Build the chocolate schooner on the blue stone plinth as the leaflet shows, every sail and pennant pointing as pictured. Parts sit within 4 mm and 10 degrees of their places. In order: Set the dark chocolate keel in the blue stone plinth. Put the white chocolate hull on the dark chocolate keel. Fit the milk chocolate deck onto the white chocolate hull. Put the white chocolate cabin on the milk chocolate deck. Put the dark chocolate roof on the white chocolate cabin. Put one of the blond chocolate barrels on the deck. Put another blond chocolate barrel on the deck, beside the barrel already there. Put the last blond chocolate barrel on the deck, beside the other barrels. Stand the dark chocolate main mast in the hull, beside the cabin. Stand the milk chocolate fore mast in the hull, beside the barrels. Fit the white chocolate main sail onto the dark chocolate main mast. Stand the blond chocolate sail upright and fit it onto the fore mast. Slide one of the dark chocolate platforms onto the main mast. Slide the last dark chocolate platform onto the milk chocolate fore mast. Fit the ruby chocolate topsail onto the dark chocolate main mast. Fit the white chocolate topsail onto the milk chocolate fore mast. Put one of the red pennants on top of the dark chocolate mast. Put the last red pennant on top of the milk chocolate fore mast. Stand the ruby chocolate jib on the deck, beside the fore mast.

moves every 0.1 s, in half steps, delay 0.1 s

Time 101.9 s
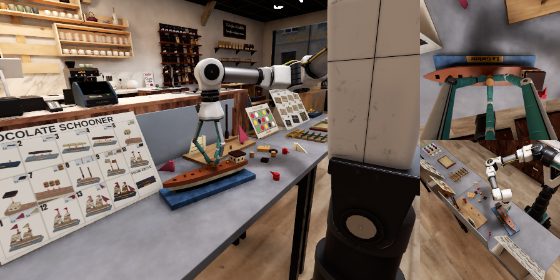C517 R501566423502600500600498504016t500486699i513507699m488507699e583500452

R501510498
R499506497
hold
R500500496
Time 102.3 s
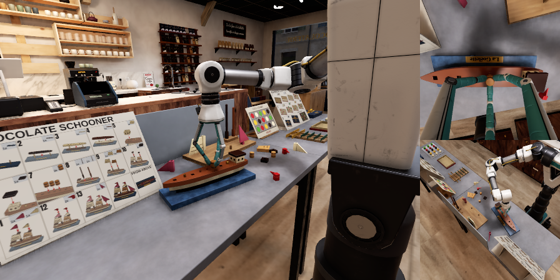C517 R501568423502600500600498504016t500486699i513507699m488507699e583500452

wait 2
Rt500504499i494496498m506497498
Rt500501500i499500500m500500501
Rt500499500i501501500m499501500
Rt500498500i501501500m498501500
Rt500498500i501501500
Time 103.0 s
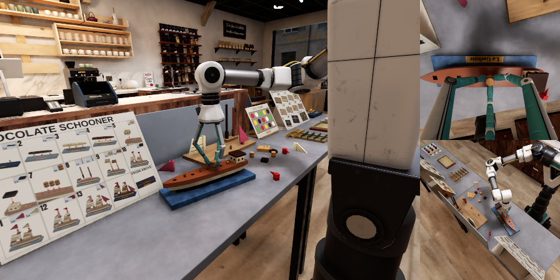C517 R501568423502600500600498504019t500484699i515508699m487508699e583500452

Rt500497500i502501500m497501500
Rt500495500i505503500m495503500
Rt500495500m495503500
hold
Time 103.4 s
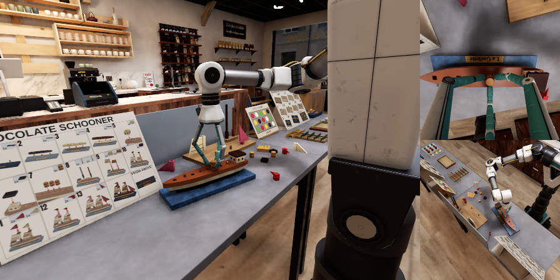C517 R501568423502600500600498504030t500478699i519510699m482510699e583501452

Ri501501500
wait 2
R499488497t500499500
R498472499m499501500
R502454504500502500500
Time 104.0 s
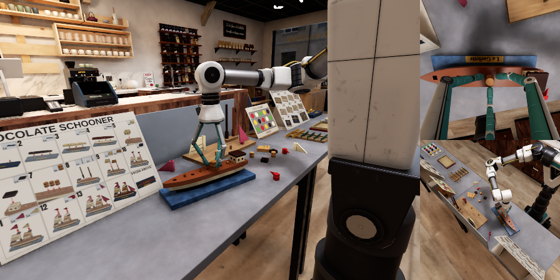C517 R500566423502600500600498504034t500476699i520511699m480512699e583500452

R510442514500506500500
R528442534500512500500
R549448564500518500500
R568460588500526500500
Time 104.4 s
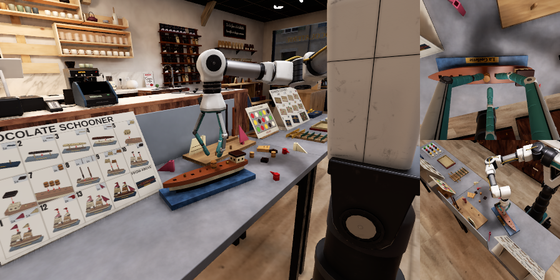C517 R504558429501600500600499499034t500476699i520511699m479512699e588495453

R580470605500530500500
R583482612500536500500
R586492615501538498500
R584504614503540499500
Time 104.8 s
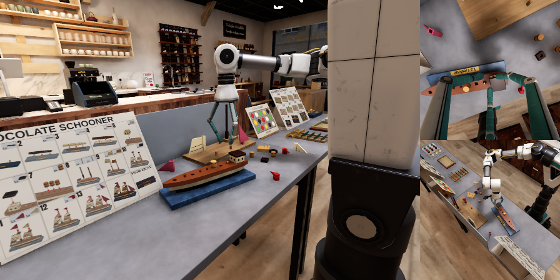C517 R518554448501600499598499479034t500476699i520511699m479512699e606490453

R583516612503542499500
R582528611502542501500
R583540609502540501500
R579550604502536501500
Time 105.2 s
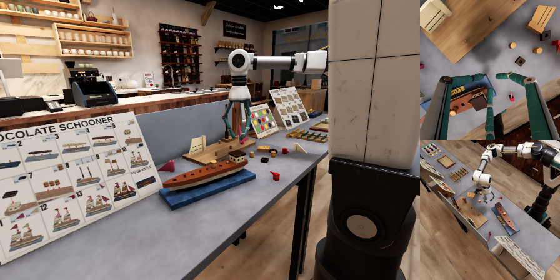C517 R532559467501600499590499456034t500476699i520511699m479512699e619486450

R573558598502532501500
R564556585502528501500
R554550572503522499500
R541544552503516499500
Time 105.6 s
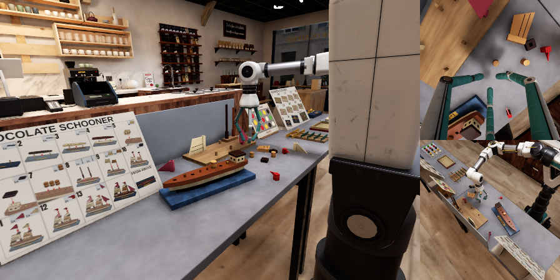C517 R545570484500600499580499440034t500476699i520511699m479512699e625486448

R526540533503510499500
R514536516502506501500
R506528506
R503520499e500500500
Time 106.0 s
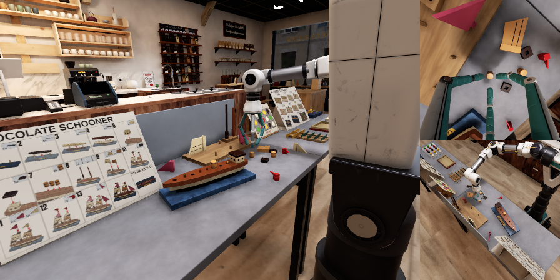C517 R547575488500600499578499437034t500476699i520511699m479512699e625488447

hold
hold
hold
hold
hold
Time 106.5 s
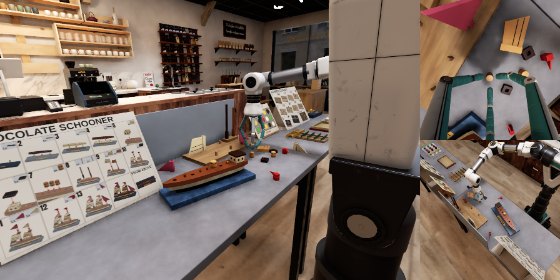C517 R548577488500600500578500437034t500476699i520511699m479512699e625487447

hold
R499504494500506500500
R498514492500510500500
R496528491501510498500
R498536492
R499536494
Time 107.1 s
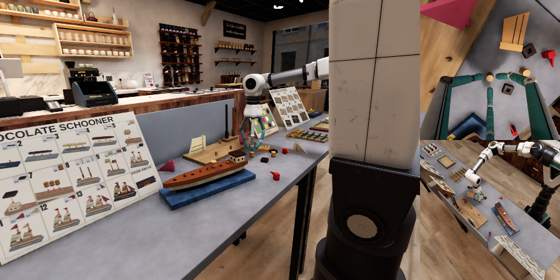C517 R547580487500600500575500433034t500476699i520511699m479512699e624489447

R500528496
R499516497
hold
hold
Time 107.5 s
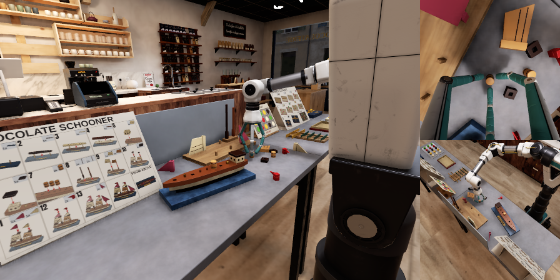C517 R547585487501600500574499433034t500476699i520511699m479512699e624490447

hold
Rt500501500i498499500m501499500
Rt500507500i493496500m506496500
Rt500511500i490495500m509494500
Rt500510500i496498500m509495500
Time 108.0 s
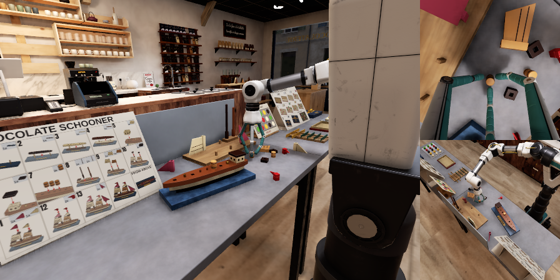C517 R547585487501600500574500433025t500481699i516509699m483510699e624490447

Rt500504500i496498500m504498500
Rt500501499i496497498
Rt500505497i490494496m508495496
Rt500507497i489494496m509494496
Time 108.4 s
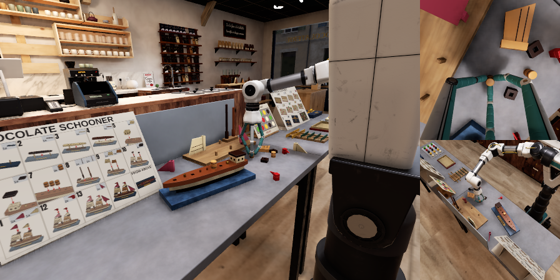C517 R547585487501600500574499433018t500485699i513507699m486508700e624490447

R499496497i490495497
R500482496m509495497
R497466493500498500500
R488444481500492500500t500507498i490494496m510495496
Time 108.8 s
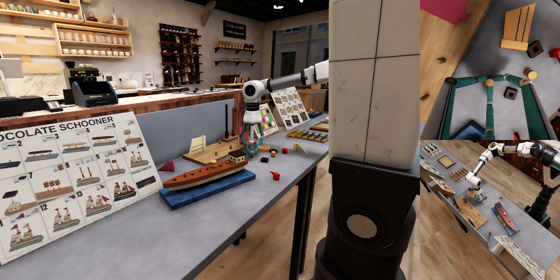C517 R547584487501600500574499433016t500485698i512507699m487507699e624489447

R475432465500484500500
R456422442500476500500m511494496
R444422424500470500500t500508498i489494496
R434422413500464500500
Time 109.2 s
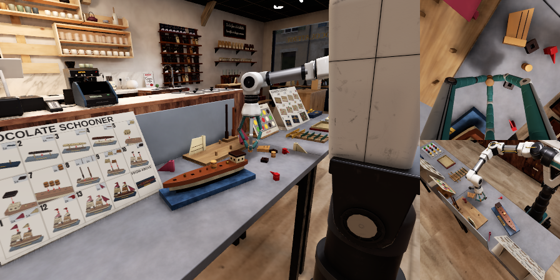C517 R542573481500600500580500441016t500485698i512507699m487507699e624487448

R431426407500458500500
R428432405500454500500i488493496m511493496
R427438402500452500500i488493495
R425448398498450499500t500509497m512493495
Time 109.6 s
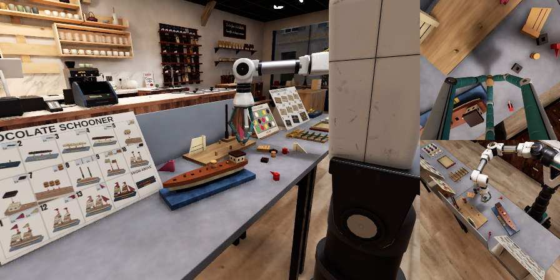C517 R530561466500600501593500462016t500486699i512507699m487507699e617487451

R421458396498450499500
R419470392498450499500i488493495m513493495e421512516
R417480391500450500500i487493495
R417492391500452500500
